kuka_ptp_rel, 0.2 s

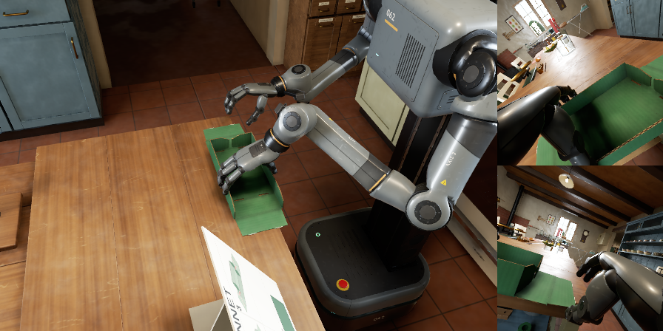R joints -30 37 -21 119 -64 -22 109, 461 -217 39, 62 22 -76, 79 -23 57, 59, tips 17 9 124, 27 84 124, 6 85 124, -16 85 121. L joints 15 22 -44 116 1 -84 56, 511 47 42, -1 -9 -100, -100 -2 1, 96, tips 17 24 116, 30 -118 115, 6 -117 118, -19 -117 115. Torso joints 651. Base. Camera 733 749 799, -22 -68 -70, -96 27 3

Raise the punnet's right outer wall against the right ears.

R: PTP_REL {A1 0.09, A2 -3.22, A3 1.03, A4 -3.70, A5 -5.99, A6 3.04, A7 4.02}
L: PTP_REL {A1 0.34, A2 0.66, A3 -0.40, A4 0.07, A5 0.42, A6 0.16, A7 0.64}
L: SET_thumb({thumb_x 1.0, thumb_y -1.0, thumb_z 0.1})
L: SET_index({index_x 0.0, index_y 1.8, index_z 1.9})
L: SET_middle({middle_x 0.0, middle_y 2.2, middle_z 1.1})
